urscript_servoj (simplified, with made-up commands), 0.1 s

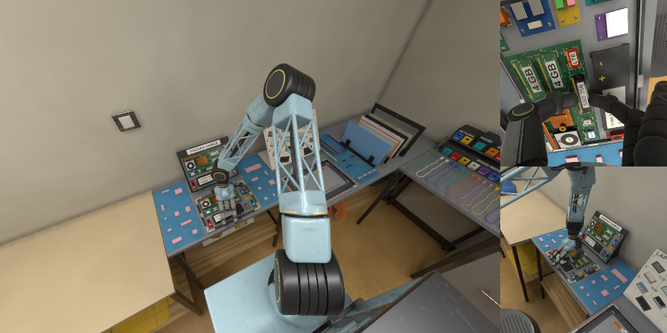R joints 27 55 36 120 -69 31 -106, 594 28 16, -2 0 -100, -97 22 2, 15, tips 0 -21 158, 30 122 159, 0 18 161, -30 123 159. Torso joints 562. Base. Camera 12 168 934, 62 -30 -72, -44 -90 0
servoj([0.4758, 0.9514, 0.6260, 2.0971, -1.1977, 0.5388, -1.8437])
rq_move(230)
set_thumb([0.000, -0.021, 0.158])
set_index([0.030, 0.122, 0.159])
set_middle([0.000, 0.018, 0.161])
set_ring([-0.030, 0.123, 0.159])
set_torso([0.562])
set_base([0.000, 0.000, 0.0000])

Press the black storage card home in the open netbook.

servoj([0.4938, 0.9304, 0.6507, 2.1040, -1.1658, 0.5569, -1.8720])
rq_move(179)
set_thumb([0.000, -0.035, 0.158])
set_index([0.030, 0.125, 0.157])
set_middle([0.000, 0.033, 0.160])
set_ring([-0.030, 0.125, 0.156])
set_base([0.000, 0.000, -0.0002])
